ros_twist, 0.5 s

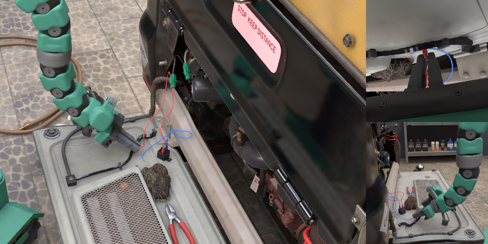R 429 -469 29, 21 -79 -58, 97 26 0, 6. Camera -773 -1098 1242, 72 29 -63, 42 -91 6

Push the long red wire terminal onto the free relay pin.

twist: {linear: {x: -0.002, y: 0.006, z: 0.002}, angular: {x: 0.00, y: 0.00, z: 0.00}}
gripper: {position: 0.006}
